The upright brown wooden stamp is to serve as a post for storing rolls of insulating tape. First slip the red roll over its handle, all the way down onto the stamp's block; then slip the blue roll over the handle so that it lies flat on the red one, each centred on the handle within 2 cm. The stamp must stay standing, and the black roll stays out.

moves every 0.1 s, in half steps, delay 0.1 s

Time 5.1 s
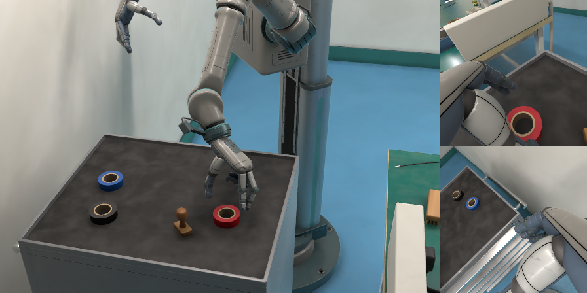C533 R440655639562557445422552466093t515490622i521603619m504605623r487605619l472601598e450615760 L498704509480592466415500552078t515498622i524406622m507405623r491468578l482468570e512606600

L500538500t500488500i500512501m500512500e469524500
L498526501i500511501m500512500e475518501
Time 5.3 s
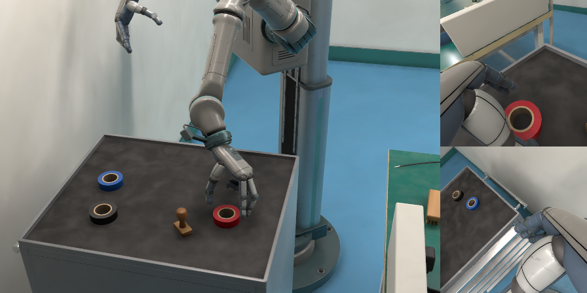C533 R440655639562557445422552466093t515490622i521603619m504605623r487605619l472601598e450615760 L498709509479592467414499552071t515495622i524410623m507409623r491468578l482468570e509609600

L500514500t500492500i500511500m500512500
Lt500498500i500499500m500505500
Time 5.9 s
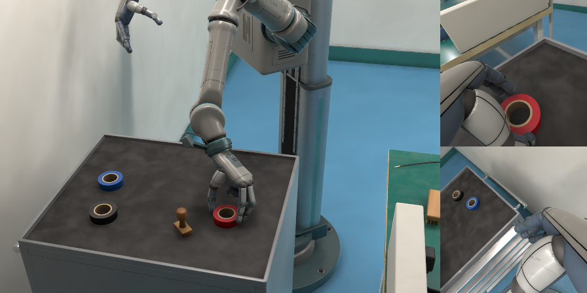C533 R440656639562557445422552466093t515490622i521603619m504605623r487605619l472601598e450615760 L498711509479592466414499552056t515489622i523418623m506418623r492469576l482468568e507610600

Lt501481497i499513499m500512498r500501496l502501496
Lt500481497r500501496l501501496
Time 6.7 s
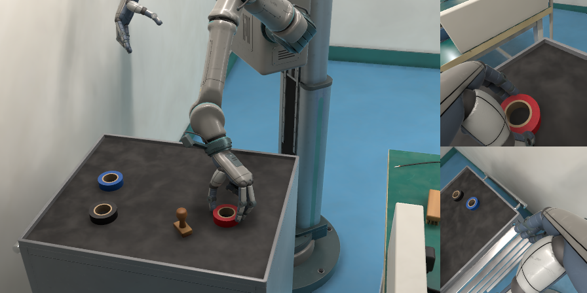C533 R440656639562557445422552466093t515490622i521603619m504605623r487605619l472601598e450615760 L498709509479592467414499552054t515488622i524419623m506419623r492471568l484470559e509608601

L464436486500504500500r500500496l500499499
L449436480500506500500
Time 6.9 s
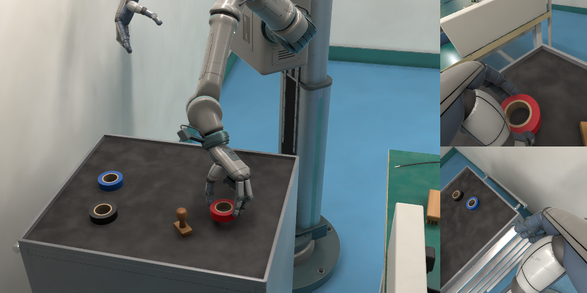C533 R440655639562557445422552466093t515490622i521603619m504605623r487605619l472601598e450615760 L495702508479592467415499553054t515488622i524419623m506419623r492472566l483470558e511606601

L436442476500506500500e513500489
L430458475500506500500e501514480
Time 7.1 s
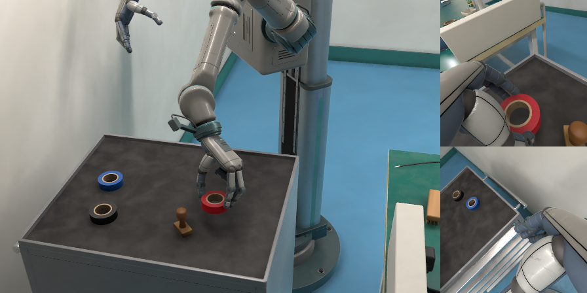C533 R440655639562557445422552466093t515490622i521603619m504605623r487605619l472601598e450615760 L489695505478592467416499555054t515488622i524419623m506419623r492472565l483469557e512606600

L431474473500506500500e489526480
L446492479500506500500e482530483
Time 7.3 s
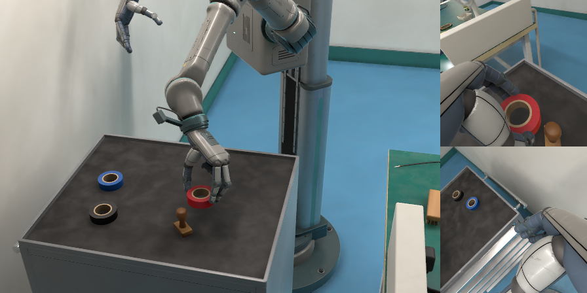C533 R440655639562557445422552466093t515490622i521603619m504605623r487605619l472601598e450615760 L481691503477592468417499556054t515488622i524419623m506419623r492472565l483469557e511609598

L462506486e485524488
L481506493e492514492
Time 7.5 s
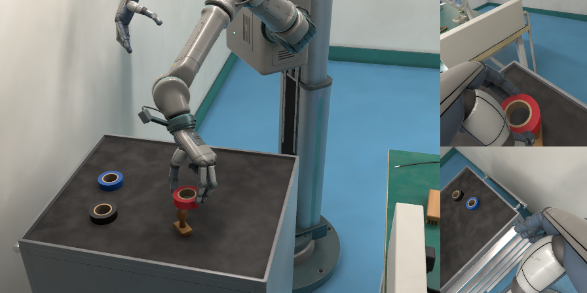C533 R440656639562557445422552466093t515490622i521603619m504605623r487605619l472601598e450615760 L475691501477592469418499558054t515488622i524419623m506419623r492472565l483469557e510612596

hold
hold
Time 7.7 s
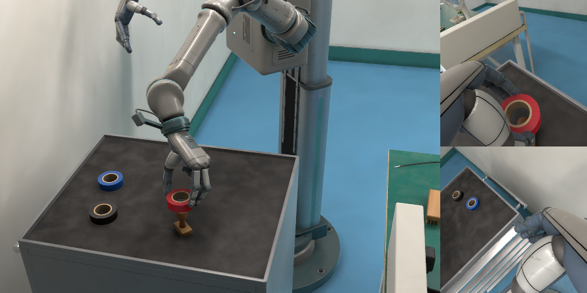C533 R440656639562557445422552466093t515490622i521603619m504605623r487605619l472601598e450615760 L474691500477592469419499558054t515488622i524419623m506419623r492472565l483469557e509612596

hold
L500518500501500498500
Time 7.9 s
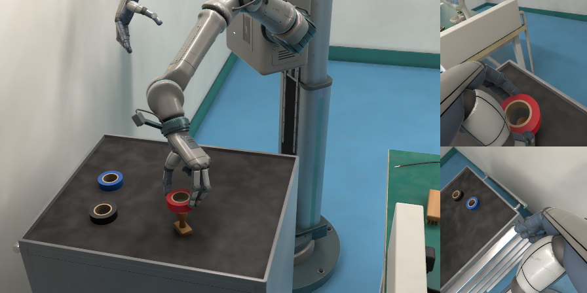C533 R440655639562557445422552466093t515490622i521603619m504605623r487605619l472601598e450615760 L474691500477592468419499558054t515488622i524419623m506419623r492472565l483469557e509612596

L500536500503500497500
L498546499
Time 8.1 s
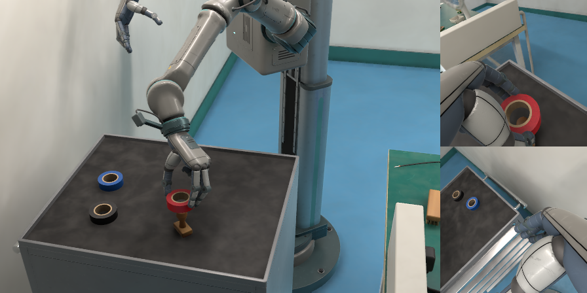C533 R440655639562557445422552466093t515490622i521603619m504605623r487605619l472601598e450615760 L474694500478592469419500558054t515488622i524419623m506419623r492472565l483469557e508614595

L500548500
L499542502t499481497r500500498l501500500
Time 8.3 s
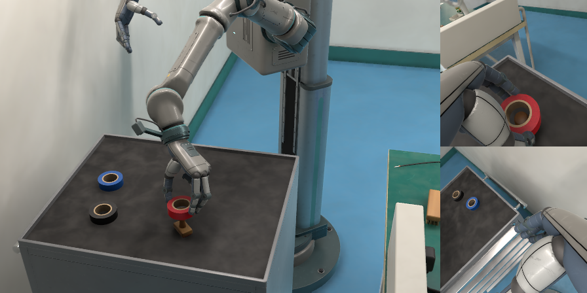C533 R440656639562557445422552466093t515490622i521603619m504605623r487605619l472601598e450615760 L474699500478593470419500558054t515488622i524419623m506419623r492472565l483469557e506617594

L500534500
L500526500
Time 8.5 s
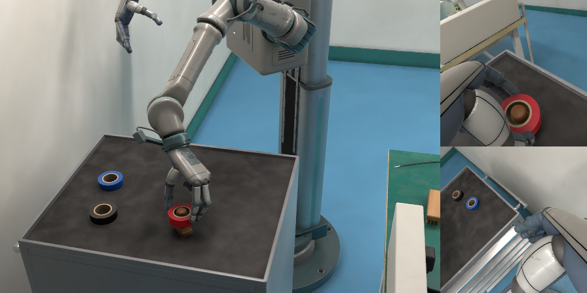C533 R440655639562557445422552466093t515490622i521603619m504605623r487605619l472601598e450615760 L474704500478593470419500558054t515489622i524419623m506419623r492472565l483469557e505619594

L502520501
hold
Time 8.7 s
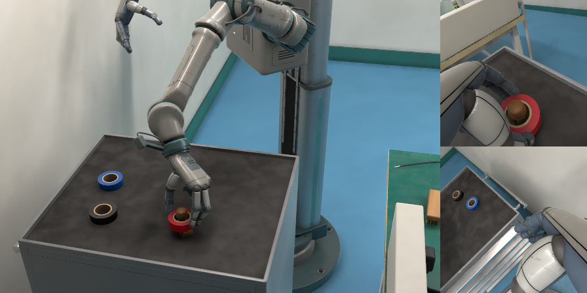C533 R440655639562557445422552466093t515490622i521603619m504605623r487605619l472601598e450615760 L474706500478593470419500558054t514489622i524419623m506419623r492472564l483469557e504620594

L500502500
hold
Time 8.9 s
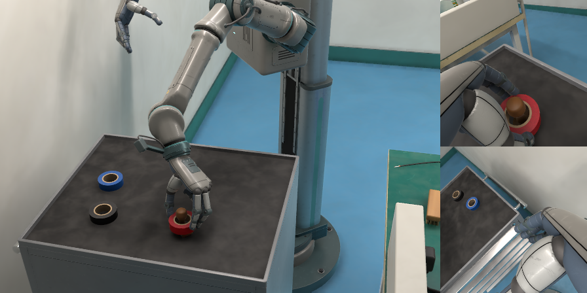C533 R440655639562557445422552466093t515490622i521603619m504605623r487605619l472601598e450615760 L474707500478593470419500558054t514489622i524419623m506419623r492472564l483469557e504620594

hold
L500502500t501490499i500505500m500506499r500500499
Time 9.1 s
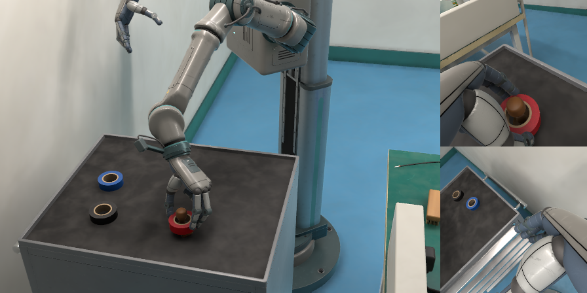C533 R440655639562557445422552466093t515490622i521603619m504605623r487605619l472601598e450615760 L474707500478593470419500558055t514489622i524419623m506419623r493472564l483469557e504620594

L500502500501500498500t500501500i499500500m500500501r500500501
Lt500502500i500498500m500498500r499500500
Lt499504500i500496500m500496500r500500499
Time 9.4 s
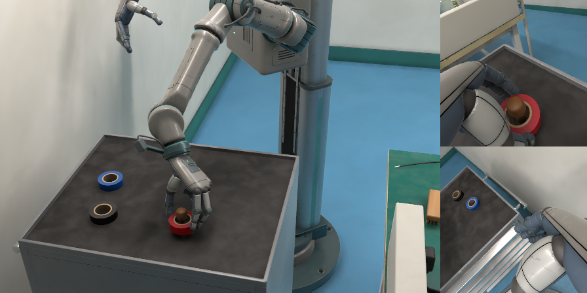C533 R440655639562557445422552466093t515490622i521603619m504605623r487605619l472601598e450615760 L474707500479593470419500558058t514491623i523418623m506418623r492472565l483469557e504620594

Lt500509499i500490499m500490499r500500503l500500502
Lt501510499i500489499m500489500r500500505l499500508
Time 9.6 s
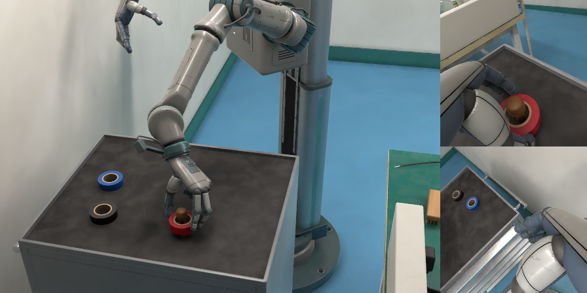C533 R440656639562557445422552466093t515490622i521603619m504605623r487605619l472601598e450615760 L474707500479593470419500558066t514494622i524414623m506414623r493472565l483469557e504620594

L500500500t501505500r499498509l499500506
Ll500500506
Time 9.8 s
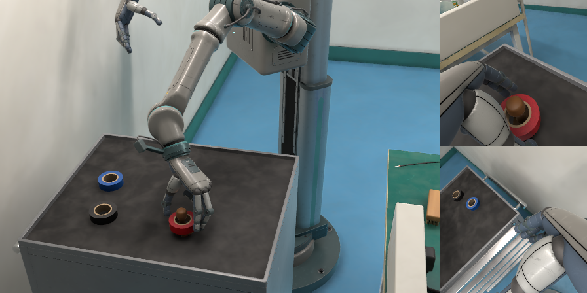C533 R440655639562557445422552466093t515490622i521603619m504605623r487605619l472601598e450615760 L474707500479593470419500558078t515500622i524406622m506407623r492471571l482470562e504620594

L500498500t500499500r499499503l500499506e507496496
L497482503r500499504l500498507
